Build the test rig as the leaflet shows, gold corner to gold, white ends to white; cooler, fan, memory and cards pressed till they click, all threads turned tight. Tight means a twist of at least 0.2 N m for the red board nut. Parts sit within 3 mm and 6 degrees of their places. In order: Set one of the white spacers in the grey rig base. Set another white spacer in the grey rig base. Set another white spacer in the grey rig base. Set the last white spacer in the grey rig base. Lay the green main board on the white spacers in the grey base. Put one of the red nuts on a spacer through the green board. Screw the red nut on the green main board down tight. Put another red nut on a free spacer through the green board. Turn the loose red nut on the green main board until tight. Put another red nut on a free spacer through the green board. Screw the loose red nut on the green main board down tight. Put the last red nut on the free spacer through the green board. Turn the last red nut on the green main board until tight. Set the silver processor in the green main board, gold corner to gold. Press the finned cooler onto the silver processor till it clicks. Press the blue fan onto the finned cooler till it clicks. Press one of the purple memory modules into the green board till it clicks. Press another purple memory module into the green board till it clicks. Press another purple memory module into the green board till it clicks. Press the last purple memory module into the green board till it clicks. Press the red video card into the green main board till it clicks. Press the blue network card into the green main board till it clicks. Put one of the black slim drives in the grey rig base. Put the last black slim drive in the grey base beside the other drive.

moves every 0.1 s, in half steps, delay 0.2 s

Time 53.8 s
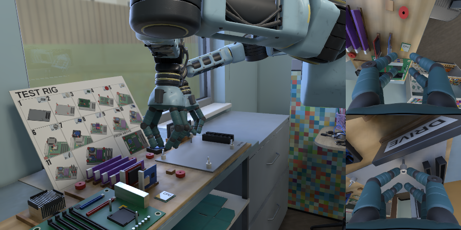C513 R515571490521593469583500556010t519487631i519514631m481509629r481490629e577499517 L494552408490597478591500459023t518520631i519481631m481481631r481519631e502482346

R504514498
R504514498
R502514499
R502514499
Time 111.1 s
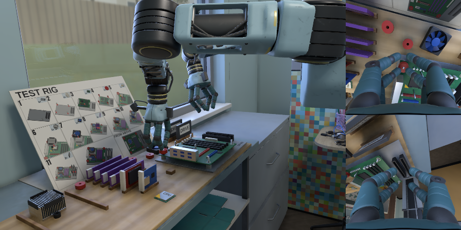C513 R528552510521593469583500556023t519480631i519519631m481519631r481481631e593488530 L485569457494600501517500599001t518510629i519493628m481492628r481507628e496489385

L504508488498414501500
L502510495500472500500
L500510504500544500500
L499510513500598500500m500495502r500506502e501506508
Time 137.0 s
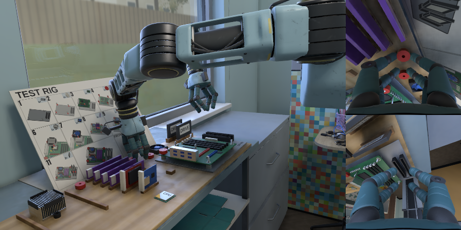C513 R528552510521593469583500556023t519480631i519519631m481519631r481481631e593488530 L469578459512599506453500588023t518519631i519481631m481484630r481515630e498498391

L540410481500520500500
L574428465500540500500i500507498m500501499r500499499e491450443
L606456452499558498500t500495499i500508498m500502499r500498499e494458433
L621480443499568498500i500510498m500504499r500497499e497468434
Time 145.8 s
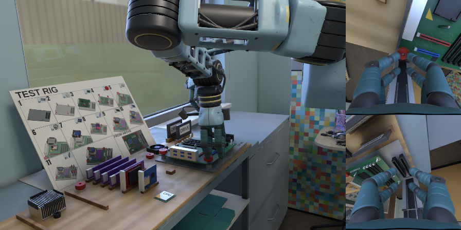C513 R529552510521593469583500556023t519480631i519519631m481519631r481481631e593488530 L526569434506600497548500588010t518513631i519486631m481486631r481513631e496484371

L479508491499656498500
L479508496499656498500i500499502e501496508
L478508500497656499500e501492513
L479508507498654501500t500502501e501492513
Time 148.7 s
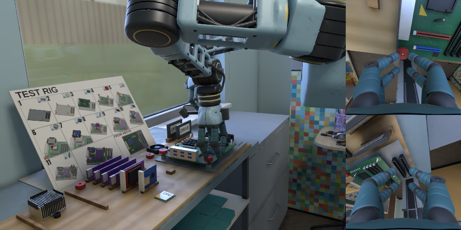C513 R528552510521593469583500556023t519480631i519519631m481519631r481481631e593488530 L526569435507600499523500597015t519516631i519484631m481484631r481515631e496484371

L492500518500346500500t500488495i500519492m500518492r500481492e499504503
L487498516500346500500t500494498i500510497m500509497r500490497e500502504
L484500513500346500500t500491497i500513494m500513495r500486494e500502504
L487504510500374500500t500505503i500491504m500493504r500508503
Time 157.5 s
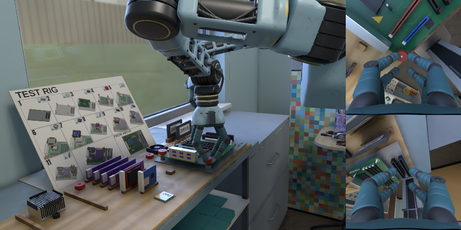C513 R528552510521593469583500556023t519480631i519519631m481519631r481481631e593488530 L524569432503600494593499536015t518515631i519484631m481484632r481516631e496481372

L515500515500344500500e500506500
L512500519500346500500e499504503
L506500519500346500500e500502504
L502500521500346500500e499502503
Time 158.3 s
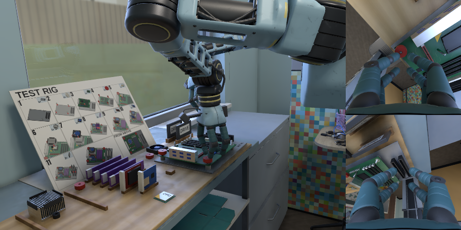C513 R528552510521593469583500556023t519480631i519519631m481519631r481481631e593488530 L526569439505600504446499584007t519512630i519489629m481489630r481511630e496481373

L486504508500370500500t500506503i500490504m500492503r500508503e498502501
L491510504500418500500t500508504i500488505m500490504r500510504e499506507
L502512499500488500500t500508504m500490504e499506507
L511508495500560500500m500493502e499504503
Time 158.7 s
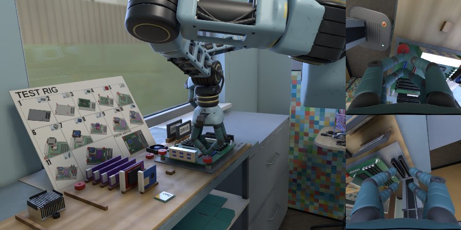C513 R528552510521593469583500556023t519480631i519519631m481519631r481481631e593488530 L523569441501600507403500525000t519509629i519493628m481492629r481508629e496482373

L515508489500614500500t500506503e499504498
L516508487502642499500t500507503i500494503m500499500r500501500e501504502
L514510481501654497500i500494503e500502500
L510510478501658497500i500494503
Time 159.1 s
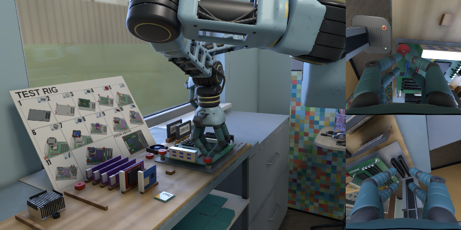C513 R529552510521593469583500556023t519480631i519519631m481519631r481481631e593488530 L525569440504600505424499565006t519511630i519489629m481485631r481515631e496481374

L505510476501658497500t500499500i500495503m500501500r500499500
L501510476501658497500i500496503
L494510476501660497500i500497503e499504498
L491510478501660497500i500498503e500500500
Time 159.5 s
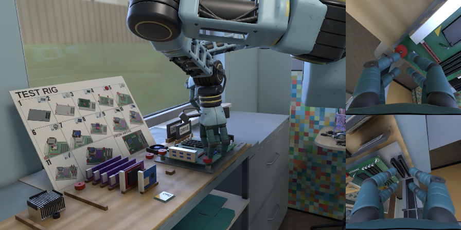C513 R529552510521593469583500556023t519480631i519519631m481519631r481481631e593488530 L527569436506600499502501600014t519515632i519485630m481486631r481514631e496481373

L486510482501660497500e500500500
L485510485501658497500e500502500
L482510488500658496500i500497504e499502498
L479510491500658496500i500495504
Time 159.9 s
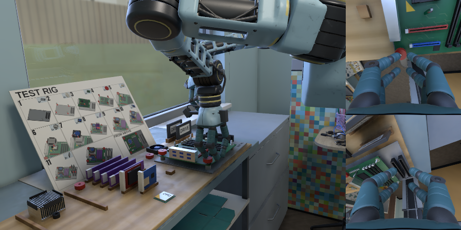C513 R529552510521593469583500556023t519480631i519519631m481519631r481481631e593488530 L525569433503600494579501561010t519514632i519488630m481486631r481514631e496480373

L477510497498658496500i500493504
L477510501497658499500i500490504e500498506
L479510507497658499500i500488505e502498514
L481510512497658499500i500486505e501494513
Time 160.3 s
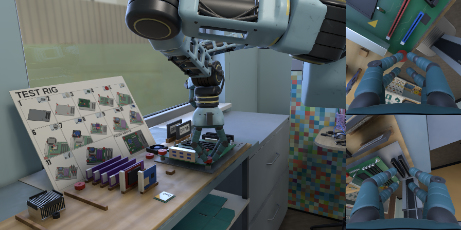C513 R529552510521593469583500556023t519480631i519519631m481519631r481481631e593488530 L521570432498600494597500477005t519514632i519493629m481486631r481514631e497480372

L486508512497632499500i500484506
L493508509498586501500t500499499i500483506
Li500481506
Lt499498499i500480505
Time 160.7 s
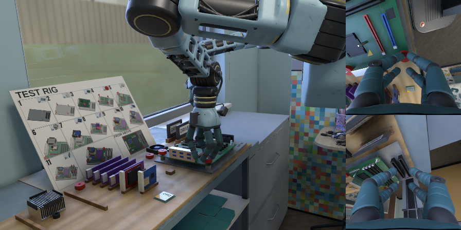C513 R529552510521593469583500556023t519480631i519519631m481519631r481481631e593488530 L519570434495600496556500417006t519515631i519493630m481487631r481514631e497479373

Li500480505
L499510503i500479505m500497501
Li500482504
L498506501t499500500i500502499m500493502r500502500
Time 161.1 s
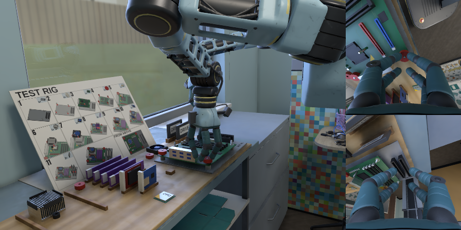C513 R529552510521593469583500556023t519480631i519519631m481519631r481481631e593488530 L519570434494600497551500414020t519515631i519479634m481490630r481514631e497479373

L498500501i500509497m500492502
L500494500500494500500i500511497m500491502
L503492497500452500500m500490503
L510494492500406500500m500490503
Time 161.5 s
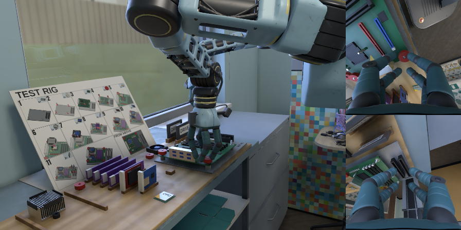C513 R529552510521593469583500556023t519480631i519519631m481519631r481481631e593488530 L519570434494600496552500414018t518515631i519481632m481489630r481515631e497479373

L519496488498370501500e499500498
L523498488498354501500t501500500m500501499e499500498
L525498492498346501500m500504499e499502503
L523500497500344500500e499504498
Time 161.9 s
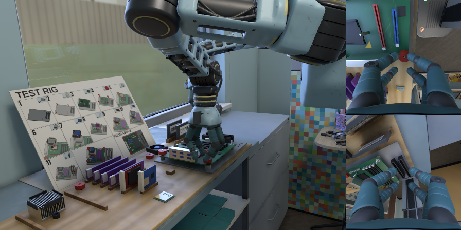C513 R528552510521593469583500556023t519480631i519519631m481519631r481481631e593488530 L521569432498600493592499460015t518515631i519484632m481480633r481516631e497479373

L522500502500344500500m500503499
L522500506500346500500
L520500511500346500500
L519500514500344500500e500502504
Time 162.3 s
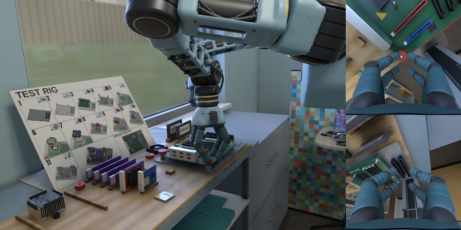C513 R528552510521593469583500556023t519480631i519519631m481519631r481481631e593488530 L524569432504600494589499546015t519515631i519484631m481484631r481516631e497480372

L514500518498344501500
L510500520500344500500
L505500522500344500500
L500500522500344500500i500502500m500501500r500499500e500500504
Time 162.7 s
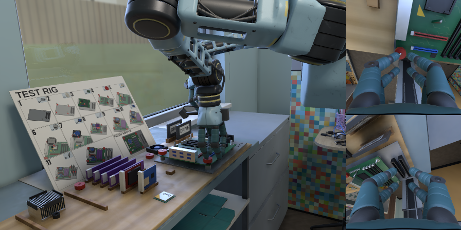C513 R528552510521593469583500556023t519480631i519519631m481519631r481481631e593488530 L527569435507600499520500598014t519515631i519485631m481484631r481516631e497480373

L493500520500344500500t500493497i500512495m500511496r500489496e500498506
L488500518500346500500t500484493i500525487m500525488r500475488e500496506
L485500515500346500500t500476487i500535477m500535478r500465478e500498504
L485502511500352500500t500505502i500492503m500494503r500506503e500500504
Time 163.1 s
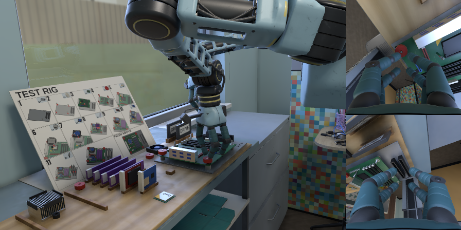C513 R528552510521593469583500556023t519480631i519519631m481519631r481481631e593488530 L526569439505600505437500578000t519509628i519494628m481493628r481507628e497480374

L489506505500394500500
L496510502500448500500m500491504r500509504
L506510498500526500500t500504502m500494502r500506502
L514510492500590500500i500495502
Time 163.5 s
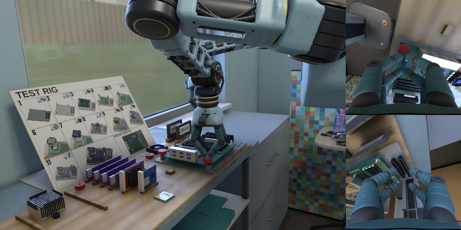C513 R528552510521593469583500556023t519480631i519519631m481519631r481481631e593488530 L523569441501600507403500523005t519511629i519490629m481489630r481511630e497480374

L516510487502632499500m500499500r500501500e500504500
L515510483502650499500t500504503i500494503
L511510480502656499500t499505503
L508510477501658497500t500502501i500495503
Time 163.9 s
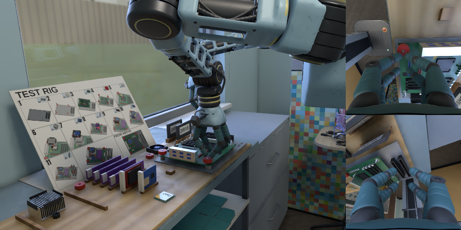C513 R529552510521593469583500556023t519480631i519519631m481519631r481481631e593488530 L526570439505600505432500573009t519513631i519488629m481486631r481514631e497480374

L501510476501658497500t500499499i500496503e499504498
L496510476501658497500e500502500
L491510478501658497500e499502498
L489510479501658497500i500498503e499504498
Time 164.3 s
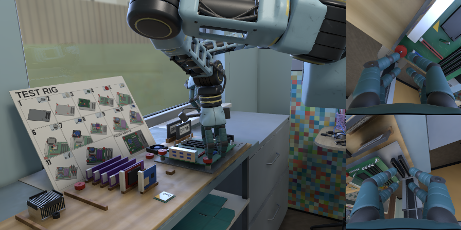C513 R529552510521593469583500556023t519480631i519519631m481519631r481481631e593488530 L527569435506600498524501597012t519514631i519486630m481486631r481514631e497480374

L486510482501658497500e499504498
L483510485500658496500e499504498
L481510491500658496500i500495504e500502500
L478510494498660496500i500493504e500500500
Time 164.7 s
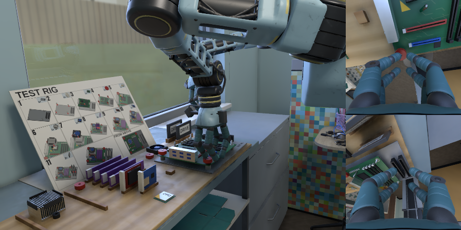C513 R529552510521593469583500556023t519480631i519519631m481519631r481481631e593488530 L525570432503600494585501552008t519513631i519489630m481486631r481514631e497479374

L477510501499660498500i500491504e500502506
L478510505497658499500i500489505e500500511
L480508510497658499500i500487505e500500511
L484508513497650499500i500485505e500500511
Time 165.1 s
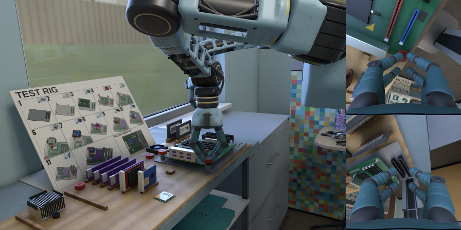C513 R528552510521593469583500556023t519480631i519519631m481519631r481481631e593488530 L521570432497600494594500466004t519513631i519493629m481486631r481514631e497478373

L489508511497610499500i500484506
L494508507498562501500i500482506
Li500481506
Li500480506
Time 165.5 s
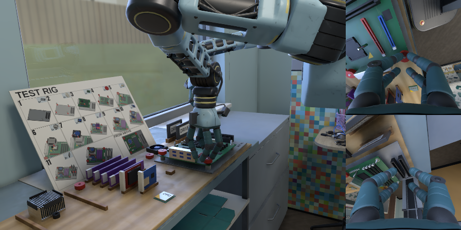C513 R529552510521593469583500556023t519480631i519519631m481519631r481481631e593488530 L519570434495600496553500415006t519515631i519492630m481488630r481514631e497478374

Lt499498500i500479506m500498501
Li500478505
L499506503t499500500i500475505m500495501r500502500
L499498503i500478504m500494501
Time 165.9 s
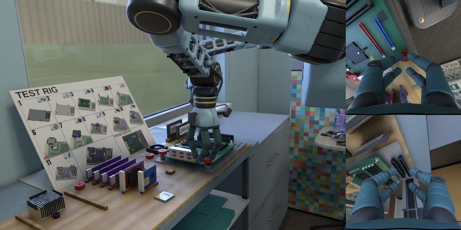C513 R529552510521593469583500556023t519480631i519519631m481519631r481481631e593488530 L519570434494600497550500414009t519515632i519489631m481488630r481514631e497478374

L502494499498474501500i500503498m500492502
L508494492500428500500i500512497m500491502
L514496488500384500500t500499499i500514497e501498497
L521498487500360500500m500499500
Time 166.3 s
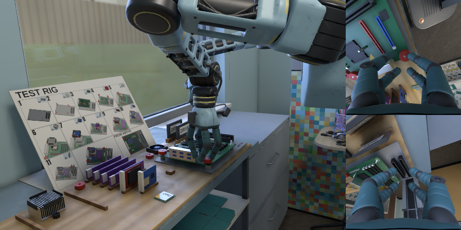C513 R528552510521593469583500556023t519480631i519519631m481519631r481481631e593488530 L519569434495600495562499422024t518516632i519476633m481483631r481516631e497478374

L524498490498350501500m500502500
L524498494498346501500i500502499m500503499
L523500499498344501500
L523500503500344500500e500502500
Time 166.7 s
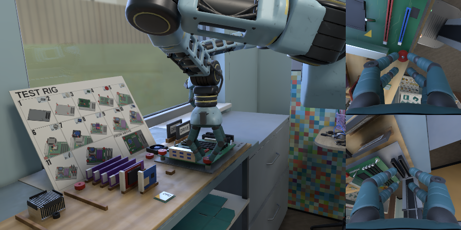C513 R529552510521593469583500556023t519480631i519519631m481519631r481481631e593488530 L522569432500600493600499492015t518515631i519484632m481483631r481516631e497478373

L521500509500344500500m500501500
L519500514500346500500
L516500517500346500500
L512500519500344500500e500498506
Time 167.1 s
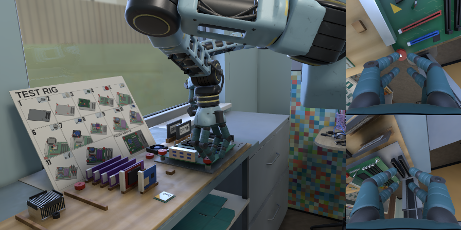C513 R528552510521593469583500556023t519480631i519519631m481519631r481481631e593488530 L525569433506600496569499573014t518515631i519485631m481484631r481516631e497479373

L507500521500344500500
L502500521500344500500
L496500521500344500500t500497499i500505498m500506498r500494498
L492500518500344500500t500488495i500519491m500520491r500480491
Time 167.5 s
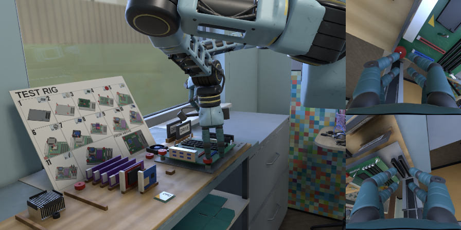C513 R528552510521593469583500556023t519480631i519519631m481519631r481481631e593488530 L527569437507600502487499599014t518515631i519485631m481484631r481516631e497479374

L487500516500344500500t500478489i500533481m500533480r500467480e500496506
L484500513500346500500t500475485i500536474m500536473r500464473e500494506
L484502509500372500500t500506504i500490505m500492504r500508504
L491508504500418500500t500508504i500488505m500490504r500510504
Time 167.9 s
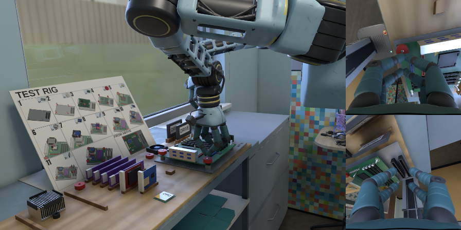C513 R528552510521593469583500556023t519480631i519519631m481519631r481481631e593488530 L524569440503600506415499553000t518507627i519497626m481495627r481505627e497478374

L502510499500488500500m500490504
L510510494500560500500
L515510489500614500500t501506502m500497501e500506504
L516510487500642500500i500495502e499504503
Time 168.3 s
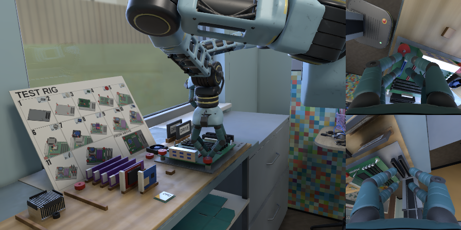C513 R529552510521593469583500556023t519480631i519519631m481519631r481481631e593488530 L524570440502600506409499540004t518510629i519489629m481486631r481514631e497479375

L514510481499654498500t500507503i500495503r500500501e499504503
L510510478501658497500t500503501i500497501m500502499r500499499e498506496
L505510476501658497500t500491497i500510497m500513495r500487495e498506496
L499510477503658497500t500483492i500522490m500523489r500477489e499504492
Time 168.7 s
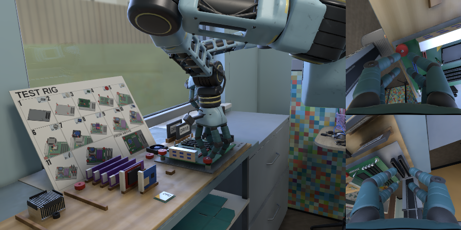C513 R529552510521593469583500556023t519480631i519519631m481519631r481481631e593488530 L527570438506600501470501595014t519515632i519485630m481486631r481514631e497478375

L494508476501658497500t500479489i500529485m500528484r500472484
L489506479502660499500t500506502i500495503m500493503r500507503
L486506482502660499500t500508503i500493504
L479506487502660499500t499509504i500492505m500491503r500508503e499500498
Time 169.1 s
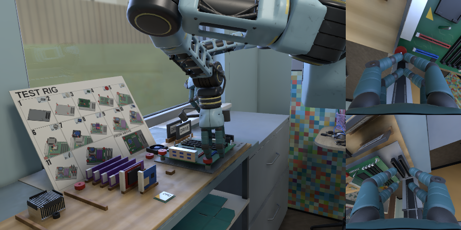C513 R529552510521593469583500556023t519480631i519519631m481519631r481481631e593488530 L527570434506600496545501589000t519507628i519492628m481494628r481506628e497479374

L475506493501658497500t500504502i500492505m500495502r500505502e501498502
L475506497499658498500i500492505e500500506
L478508500499658498500i500490506e500500506
L480508504499658498500i500489506e501498508
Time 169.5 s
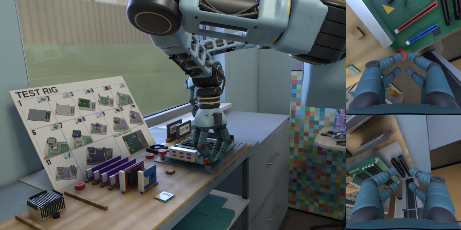C513 R528552510521593469583500556023t519480631i519519631m481519631r481481631e592488530 L523570432500600494599500511007t519515632i519491629m481487631r481513631e497478374

L482508508497658499500i500487506
L481508512497658499500i500485506
L486508512498632501500i500484506
L492508508498586501500i500483506
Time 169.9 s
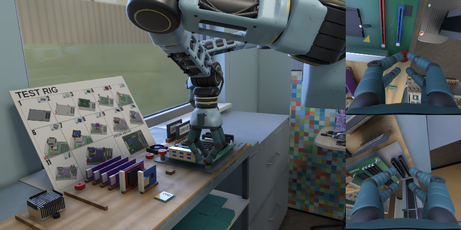C513 R529552510521593469583500556023t519480631i519519631m481519631r481481631e593489530 L520570433496600495578500438006t519514632i519492630m481486631r481513631e497477374

Lt499499499i500482505
Li500481505
L498510501t499498499i500480505
Li500480505
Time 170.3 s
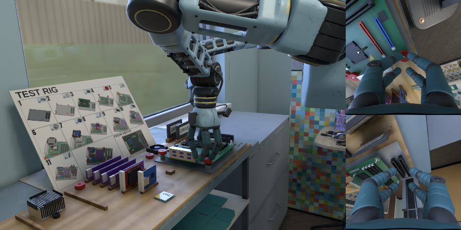C513 R529552510521593469583500556023t519480631i519519631m481519631r481481631e593489530 L519570434494600497551500414008t519515631i519490630m481488631r481513631e497477374

L499506503t499500500i500501499m500494501r500502500
L499500503t499500500i500509497m500493501
L500494500500494500500t500500501i500511496m500492501
L505492496500454500500t500500501m500491502e502496504
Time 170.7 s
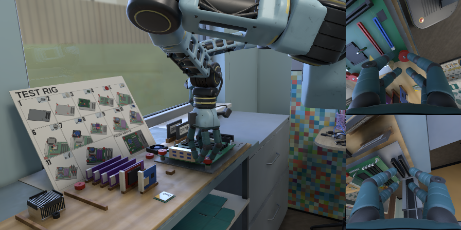C513 R529552510521593469583500556023t519480631i519519631m481519631r481481631e593489530 L519570434494600496551500414022t518515631i519477634m481489630r481514631e497478374

L511494491500406500500m500492502e501494502
L519496488498370501500t500499499m500497501
L523498488498352501500m500502500
L525500492498346501500
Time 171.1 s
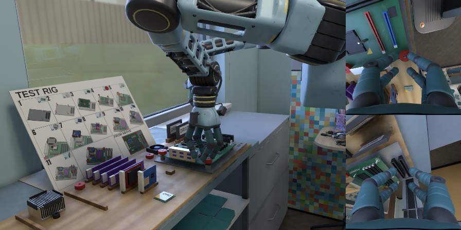C513 R528552510521593469583500556023t519480631i519519631m481519631r481481631e593488530 L520569433497600494587499451015t518515631i519484631m481481632r481515631e497477374

L523500497500344500500e499504498
L522500502501344502500m500502500
L522500506500344500500
L520500511500346500500e500504504
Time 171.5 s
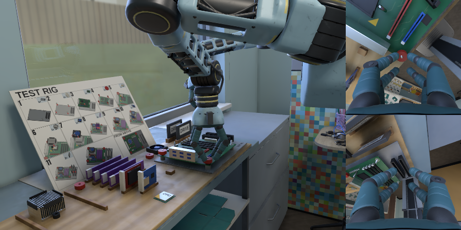C513 R528552510521593469583500556023t519480631i519519631m481519631r481481631e593488530 L523569432502600493597499526015t518515631i519484631m481484631r481515631e497477374

L517500515500346500500e500500504
L514500518500344500500e500498506
L508500520500344500500e501500508
L504500520500344500500e502496506
